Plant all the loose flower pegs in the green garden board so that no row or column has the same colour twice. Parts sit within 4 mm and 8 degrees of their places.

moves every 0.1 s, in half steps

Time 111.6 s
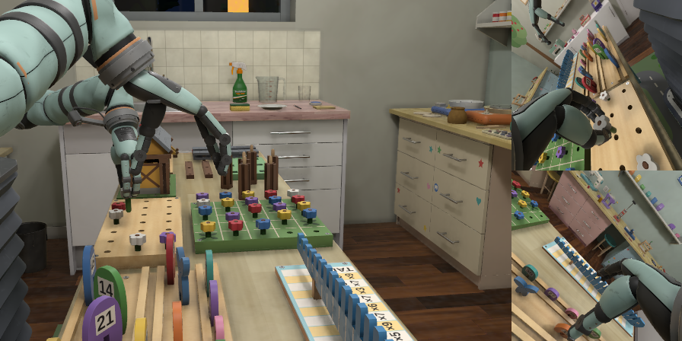C513 R476533402500600500599500515081t513490603i518589604m503590605e437513329 L440563487500600500449500586020t513476604i520443605m505443605e371532547

L596488513500490500500e577500488
L600498514500490497500e574502481
L600498514500492497500e573500475
L597496514501490498500e574496471
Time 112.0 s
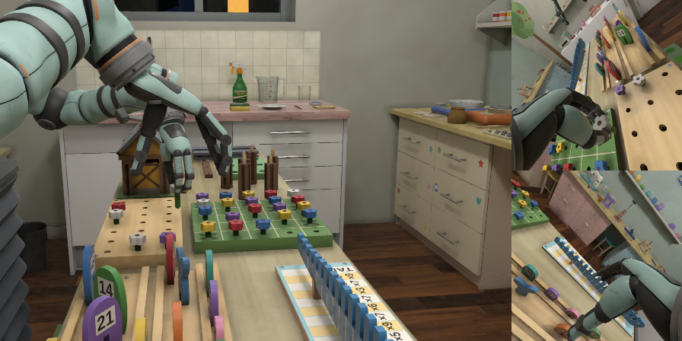C513 R476534402500600500599500515081t513490603i518589604m503590605e437513329 L462562490499600500443500582020t512476604i520443606m505443605e388532543

L599496515501490498500e573492468
L599498515501490498500e574490467
L598500513501490498500e572488463
L598502513500490497500
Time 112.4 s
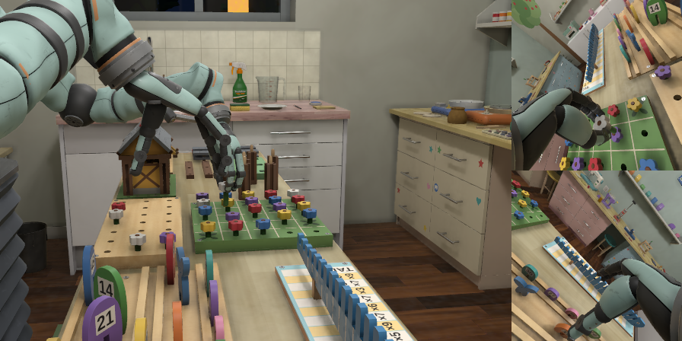C513 R476534402500600500599500515081t513490603i518589604m503590605e437513329 L487562494499600499437500577020t512476604i520443606m505443605e404529536

L590506514500492497500
L564524510502494497500
L535538505502496497500
L515534503
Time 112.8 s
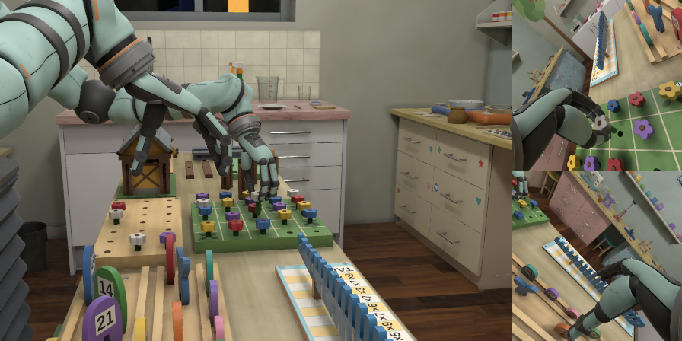C513 R476534402500600500599500515081t513490603i518589604m503590605e437513329 L500567495499600499434500575020t512476604i520443606m505443605e415527528

L503524502501498498500
hold
hold
L498498499
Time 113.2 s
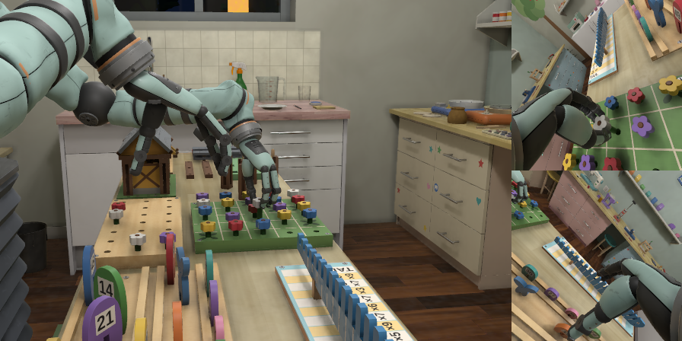C513 R476534402500600500599500515081t513490603i518589604m503590605e437513329 L500571496500600500433500574020t512476604i520443606m505443605e415528527

hold
L497498500
L496502502496502499500
L498506503491502499500
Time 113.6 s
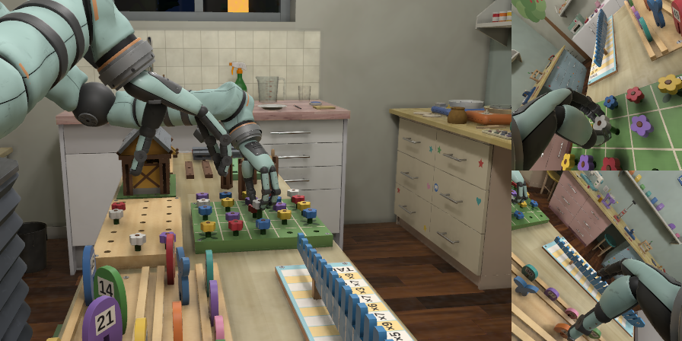C513 R476534402500600500599500515081t513490603i518589604m503590605e437513329 L500571496500600497434502575020t512476604i520443606m505443605e415528527

L498514503
L496520502497502500500
L497520500500504500500
L498518499
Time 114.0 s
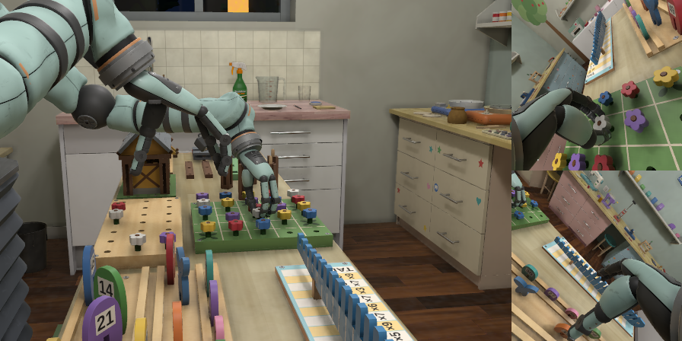C513 R476534402500600500599500515081t513490603i518589604m503590605e437513329 L500576496500600496435503576020t512476604i520443606m505443605e415529525

hold
hold
L497498500
hold
Lt500493499i500504499m500504499
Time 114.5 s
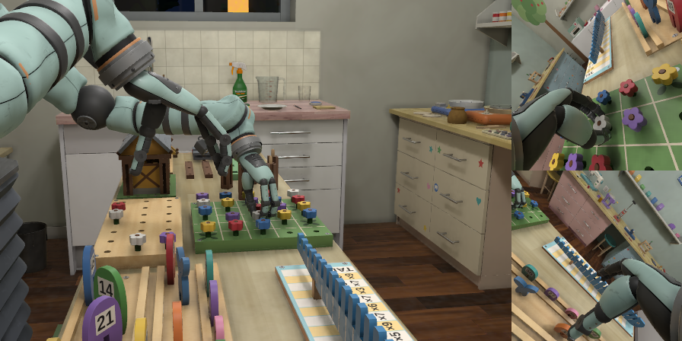C513 R476534402500600500599500515081t513490603i518589604m503590605e437513329 L500577496500600496435503576020t512476604i520443606m505443605e415529525

Lt500498500i500501500m500501500
L498500499t500501500i500499500m500499500
Lt500501500i500498500m500498500
Lt500502500i500498500m500498500
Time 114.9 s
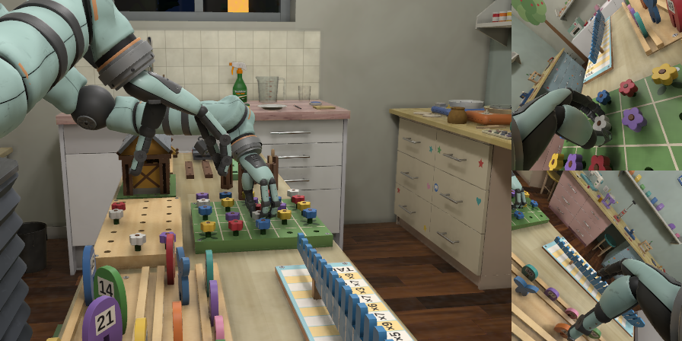C513 R476534402500600500599500515081t513490603i518589604m503590605e437513329 L500577496500600496435503576023t512478605i520442606m505442605e415529525

L497496500t500502500i500497500m500497500
L497492500t500506500i500495500m500495500
L497484500
L496474499t501505500
